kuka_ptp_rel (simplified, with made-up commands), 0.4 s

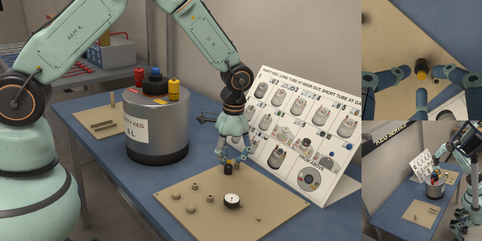R joints 23 32 99 7 39 -38, 447 -204 57, 0 1 -100, 98 17 0, 35, tips 0 -26 146, 22 13 146, -22 12 146. Torso joints 222. Base. Camera -136 -755 556, 53 73 -43, 81 -59 1

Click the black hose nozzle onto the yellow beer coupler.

PTP_REL {A1 -0.23, A2 3.16, A3 -0.02, A4 0.44, A5 -3.16, A6 -0.36}
GRIP(38.7)
SET_thumb({thumb_x 0.0, thumb_y 1.3, thumb_z -0.2})
